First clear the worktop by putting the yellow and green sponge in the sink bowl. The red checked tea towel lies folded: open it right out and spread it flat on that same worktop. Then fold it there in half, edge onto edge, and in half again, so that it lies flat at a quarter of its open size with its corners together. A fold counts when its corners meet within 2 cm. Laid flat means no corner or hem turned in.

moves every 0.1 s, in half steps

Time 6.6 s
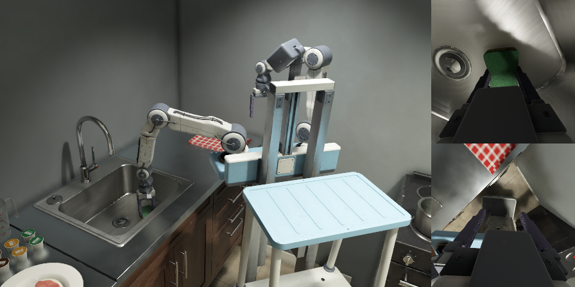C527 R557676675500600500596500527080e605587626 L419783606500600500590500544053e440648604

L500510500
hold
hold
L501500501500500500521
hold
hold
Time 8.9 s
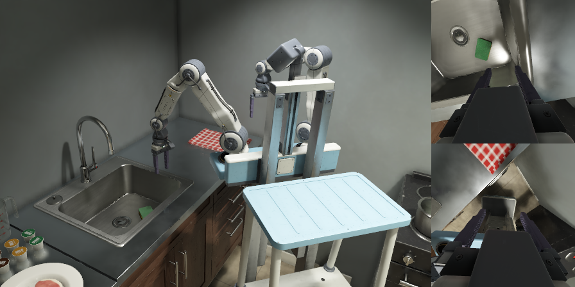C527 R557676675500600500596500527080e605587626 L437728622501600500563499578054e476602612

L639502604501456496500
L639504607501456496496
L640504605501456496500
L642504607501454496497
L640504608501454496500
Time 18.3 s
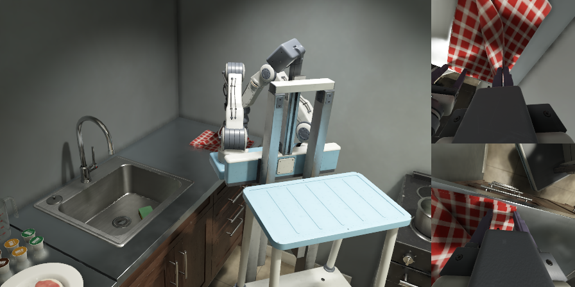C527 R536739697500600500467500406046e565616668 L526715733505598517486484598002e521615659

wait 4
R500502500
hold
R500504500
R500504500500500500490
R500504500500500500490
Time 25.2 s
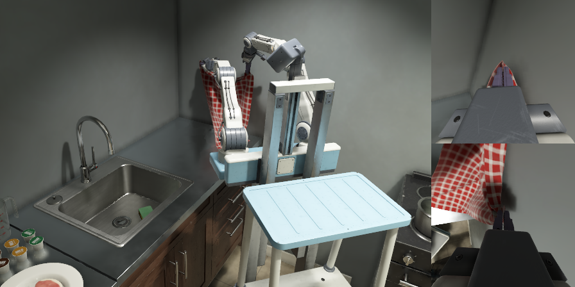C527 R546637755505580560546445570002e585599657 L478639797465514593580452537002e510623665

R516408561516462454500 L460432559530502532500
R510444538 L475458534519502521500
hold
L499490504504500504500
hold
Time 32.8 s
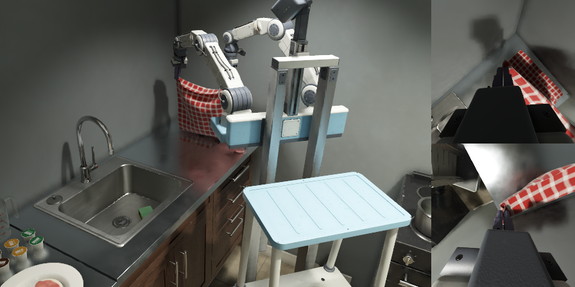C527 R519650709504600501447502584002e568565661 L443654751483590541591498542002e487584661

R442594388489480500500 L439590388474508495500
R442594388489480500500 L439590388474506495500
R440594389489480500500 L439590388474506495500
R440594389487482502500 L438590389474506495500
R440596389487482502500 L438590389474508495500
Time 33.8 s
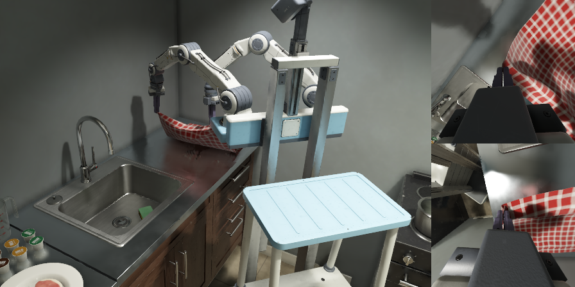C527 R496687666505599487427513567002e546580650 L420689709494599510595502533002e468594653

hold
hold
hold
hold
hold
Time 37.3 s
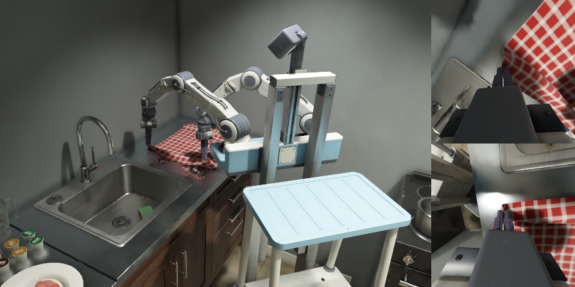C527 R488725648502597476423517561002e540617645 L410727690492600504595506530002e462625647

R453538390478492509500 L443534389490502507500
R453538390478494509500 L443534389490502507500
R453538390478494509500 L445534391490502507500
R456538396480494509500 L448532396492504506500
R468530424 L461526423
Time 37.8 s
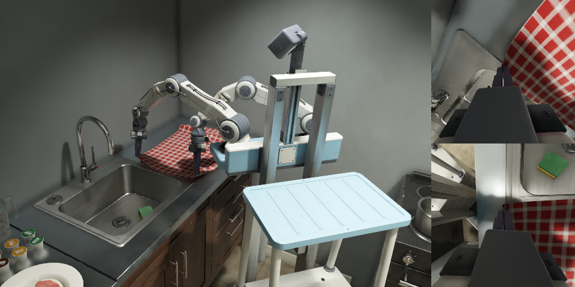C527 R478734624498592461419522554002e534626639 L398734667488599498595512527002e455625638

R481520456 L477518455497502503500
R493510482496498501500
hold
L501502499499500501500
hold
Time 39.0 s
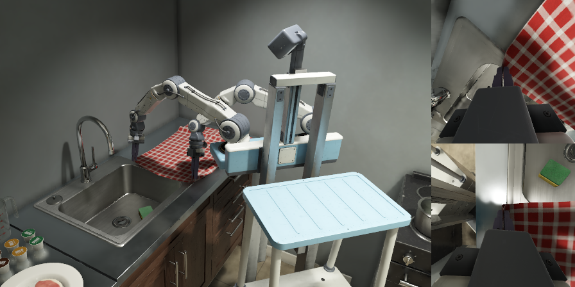C527 R476737620497591458418522553002e532630637 L395738662486599497595514526002e453628636

R510528481497502503521 L483530475
R507520484 L487522482
R506512491
hold
R501504499499498499506
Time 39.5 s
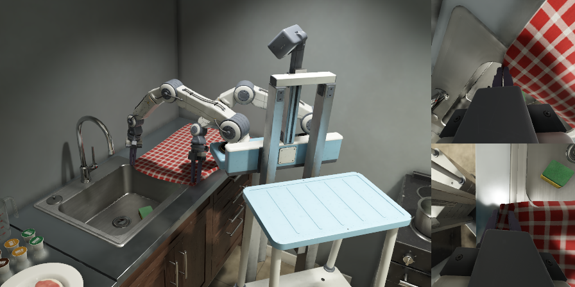C527 R477740618495590457418521553023e532631636 L393742659486599497595514527002e451631634

R499504501 L499500499
R494506506
hold
hold
R499506501
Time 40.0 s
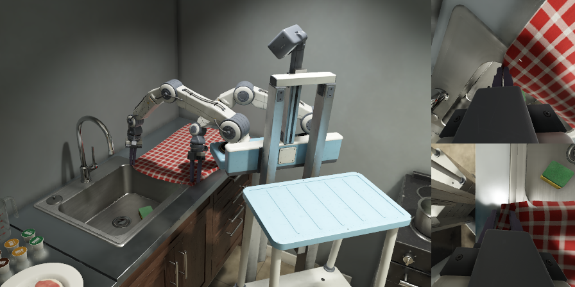C527 R477740618496590456418522552028e531632636 L393742659486599497595514527002e451631634

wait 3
R504506499
R517506491
R532506484
R548504477
R555500472
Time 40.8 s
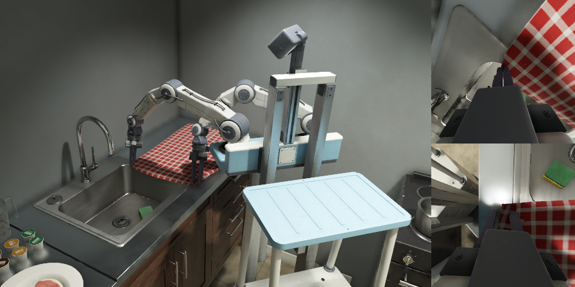C527 R479740617496590457418521553029e532629636 L393742659487599497595514527002e451631634

R559498471499500499500
R556492471
R558496469
R549498472
R532498481
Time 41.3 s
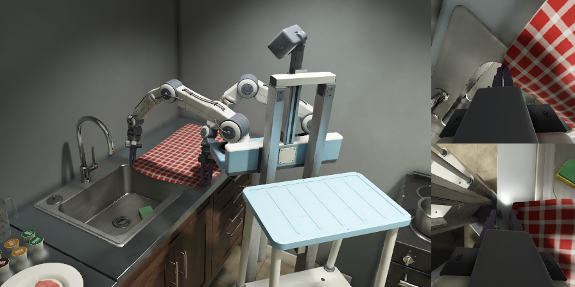C527 R491740611496590456418522553029e535622633 L393742659486599497595514527002e451631634

hold
R506500497
hold
hold
R503500500500500500488 L496498499500500500513
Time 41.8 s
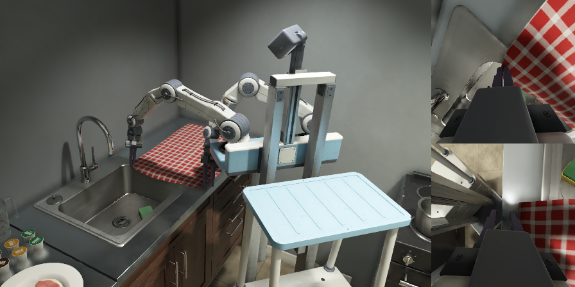C527 R493740609496590456418522553029e535621632 L393742659486599497595514527002e451631634

R503500500500500500478 L491498497500500500528
R506498500 L487496496
R506492500497500500500 L487490496
R506466503483500497500 L490464499
R504442504472498495500 L496438499
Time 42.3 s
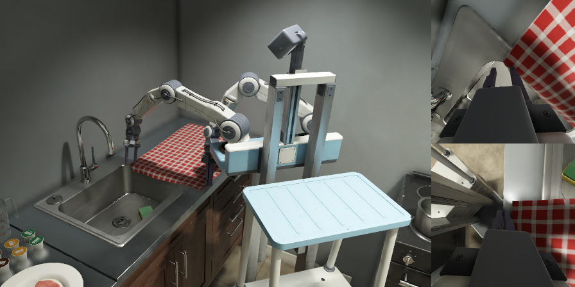C527 R494739609496590456418522552005e536620633 L391741658486599497595514527030e450631634

R501448504472498495500 L497442500
R500470503 L500466500
hold
hold
hold
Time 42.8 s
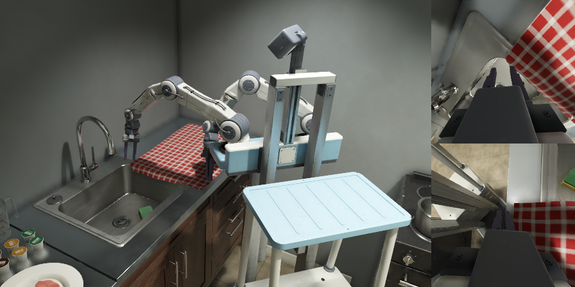C527 R494732610499583444418531548005e537620637 L390733658486599497595514527030e452627633

hold
hold
R512498556510510493500 L535498545504498499496
R523496611520522486500 L568496588508496497492
R534494661528532483500 L598492629510496496500
R538494676532536481500 L608490644511496494496
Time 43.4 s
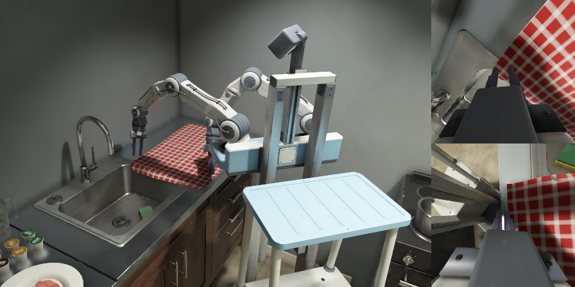C527 R497731626498588452426531560005e539617642 L400733671488599500595512529018e455625638

R539494680534536483500 L610490645511496494500
R541494682534538483500 L611492647514494494496
R542496683532538484500 L613492648515494496500
R544498682531538485500 L613494648517494494496
R545498680528538488500 L613496648518496495500
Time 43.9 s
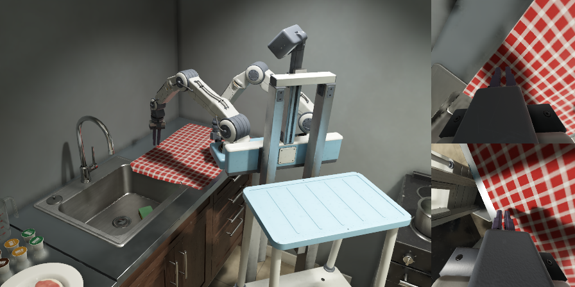C527 R504731658499595470445524580005e547614655 L420731697490599508594506533010e467623651

R549500679527538490500 L613500648521496495500
R552502676525538491500 L613502648524496498500
R556506675525538491500 L613504648527496498500
R558508673522538491500 L611506650528496500500
R561512670520538494500 L613508648531496500503
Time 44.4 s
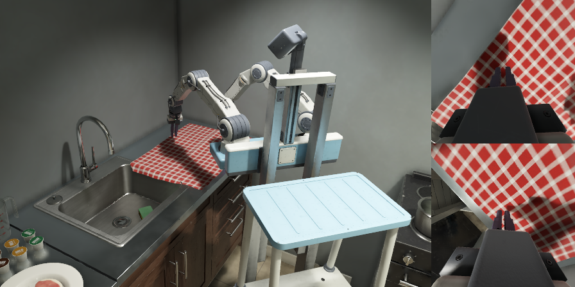C527 R514731693499599487469512594005e554616668 L441732726491597523593500536010e478626662

R562514669517536494500 L611510650533496501500
R565514666515536496500 L613514648535498501495
R566514664515536496500 L611514650537498502500
R566516664515536496500 L611516647537498502500
R563520656514534497500 L607518640535496501500
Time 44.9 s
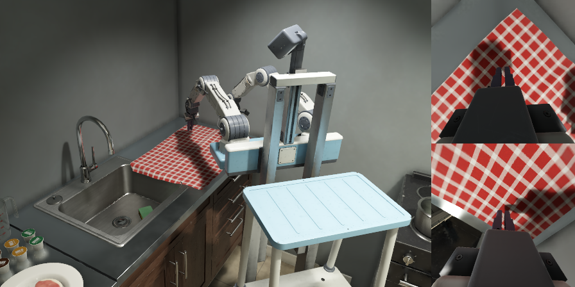C527 R526734725501600497494503600005e562625682 L463734756490589544593493537006e491635672

R557526639513530498500 L597522624531498500500
R540540597510520498500 L566532587523498500500
R523550553 L537540548
R509544520 L514534520
hold
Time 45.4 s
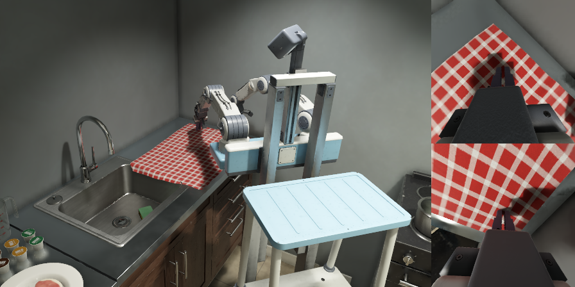C527 R534742744502600502507497600005e566638690 L475741772489582556592488537006e498648677

L501508501
L500502500
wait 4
R500502500 L500500500
hold
R500504500 L499502501
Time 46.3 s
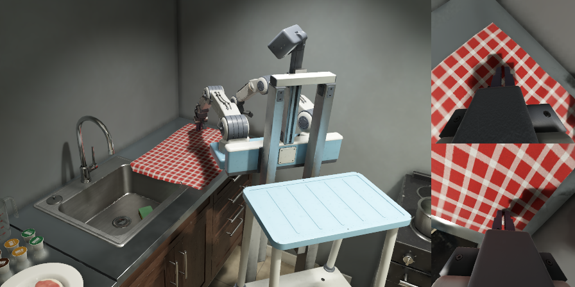C527 R534743744502600503507497600005e566638691 L476742772489582556592487537006e498649677

hold
R506504503 L506502506
R514504508 L517500514
R524504515 L529500522
R531504519 L537498528
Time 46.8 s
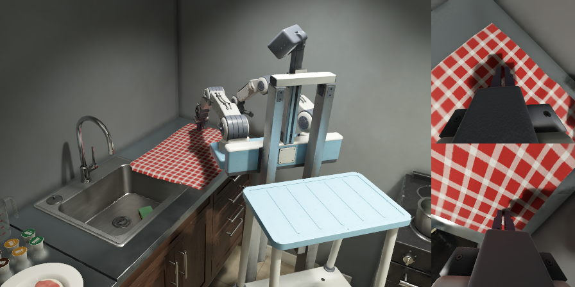C527 R535743745502600503507497600005e566639691 L477742774489582556592487537006e500651677

R533504521 L539496529
R536504521 L537494528
R530504518 L531494522
L521496515
L510498507
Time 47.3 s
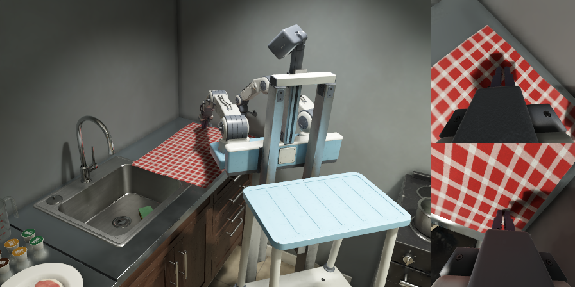C527 R541743749501600503507497600005e570639693 L484741779489582556592488537006e504656678

hold
hold
hold
L500504500
L501508501
L504508507
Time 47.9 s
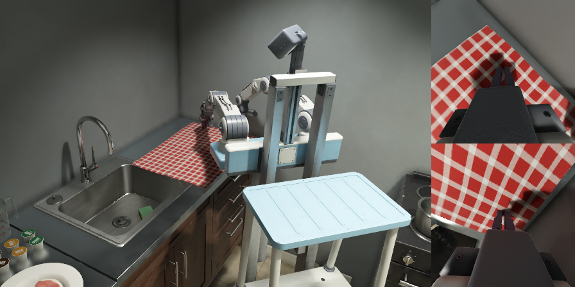C527 R541743749502600503507497600005e570639693 L484741779489582556592487537006e504657679

L510506513
L516502518
R503504500 L517502520
hold
hold
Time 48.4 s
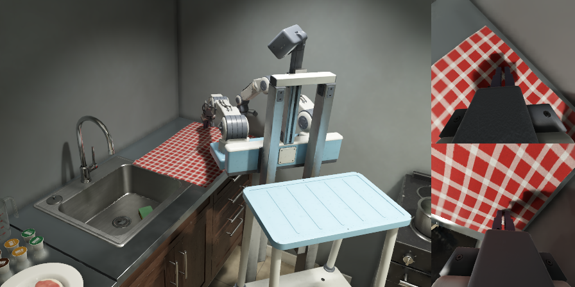C527 R541743749502600503507497600005e570639693 L487742782489582556592488537006e506664679

hold
hold
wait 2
R500484494500502500500 L496482496499500499500
R497466483500504500509 L486464486496496496508
R486450448499510501500 L457450461489486492500
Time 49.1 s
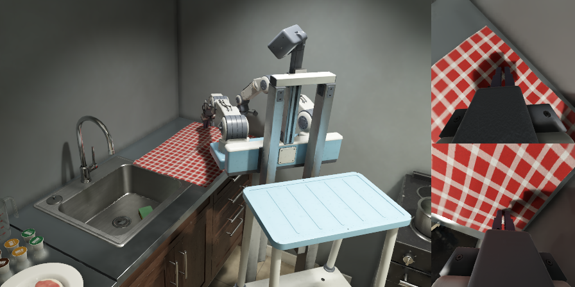C527 R542742748502600503508497600005e570637693 L487741782489582556592488537006e505662679

R475446408499518501510 L423450430477474486515
R468452372497524500500 L392458404469464483500
R464458351497528500506 L378464387464458482506
R462468341496530501500 L369472379466454484500
R461480337497532503500 L365482378469452489500
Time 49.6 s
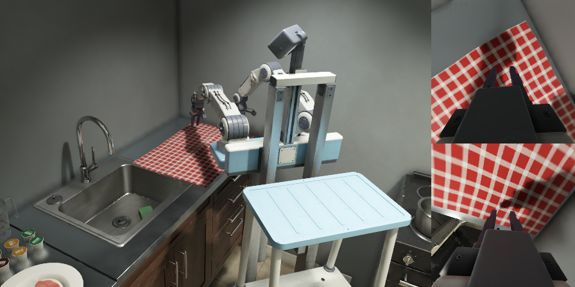C527 R536733729501600502521498598029e566618681 L470732767488591540582487556029e496647676

R461496334497532503500 L362496378474450495500
R461508334497532500504 L362506378477450500505
R462518335497532500500 L361516376482448505500
R462522344497530500500 L367520382485452507500
R474522386499522501500 L404520412490464507500
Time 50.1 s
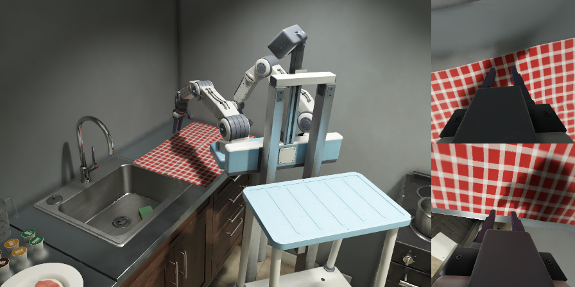C527 R528733693501600500543499590033e558609666 L441733741479596518555497583034e484641670

R486518434 L446518450
R495512473
hold
hold
R500502500
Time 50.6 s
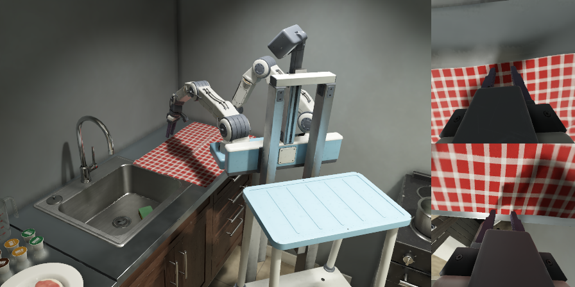C527 R526736685500600500548500588033e555609663 L434735735476596513548500588034e481641668

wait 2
L500500500
hold
R499506499 L499508499
R499518496 L496520499
R497530494 L493534499
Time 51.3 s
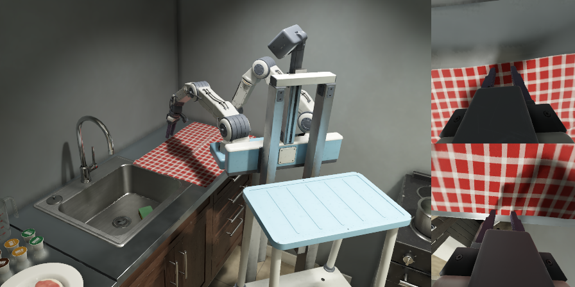C527 R526737685500600500548500588033e555609663 L433736735476596513548500588034e480642669

R496538493 L493540499
R496534496 L493536499
R499524496
hold
hold
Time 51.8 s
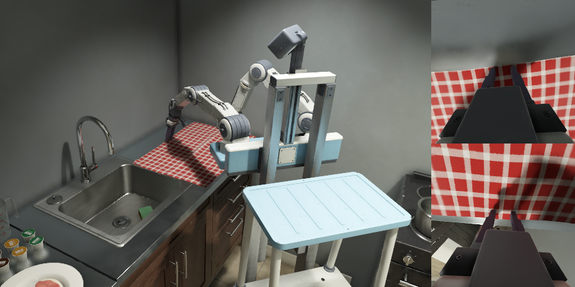C527 R525743684500600500548500588033e552614664 L432742734476596513548500588034e480647669

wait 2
R500500500 L500502500
R500502500 L500504500
R500506500 L499506501
R500508500 L499508501
R500510500500500500492 L499510501500500500490
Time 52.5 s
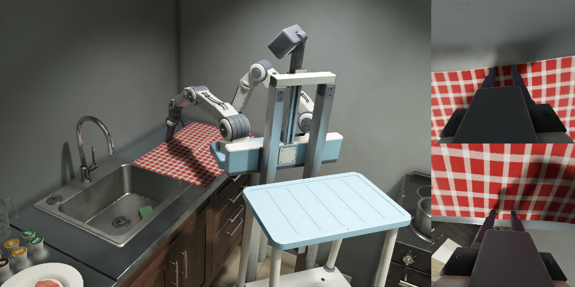C527 R525743684500600500548500588033e552614664 L432743735476596513548500588034e479648669

R500508500 L499510501500500500490
L500508500499500499490
R500506500
hold
hold
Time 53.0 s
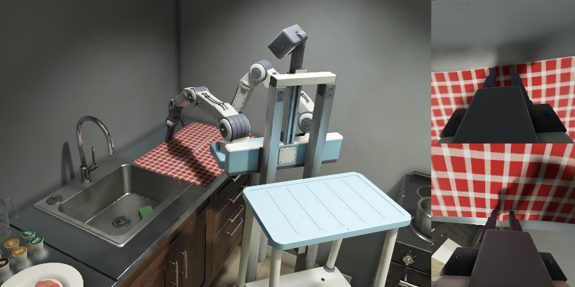C527 R525743684500600500548500588026e552614664 L432743735476596513548500588025e479649669

L500508497500500500504
R500504500500500500503
R500504500500500500495 L500508497500500500490
R500506500500500500490 L499508499500500500490
L500508500500500500494
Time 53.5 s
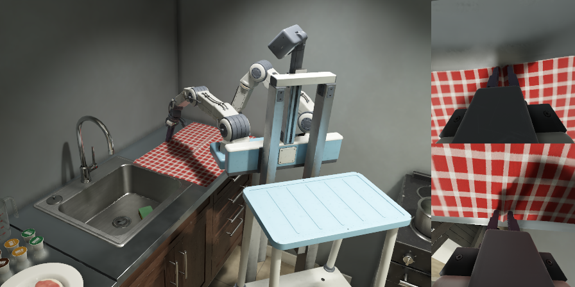C527 R525743684500600500548500588019e552614664 L432743735476596513548500588019e479648669

R501506501500500500504 L500508500500500500504
R500506500500500500497 L501508499499500499495
hold
R501506499
hold
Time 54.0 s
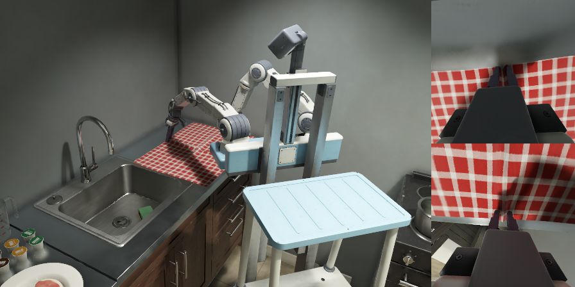C527 R525743684500600500548500588016e552614664 L432743735476596513548500588016e479649669

R501506499499500499493 L501508499500500500494
hold
hold
hold
R503506500500500500497 L501508499500500500497
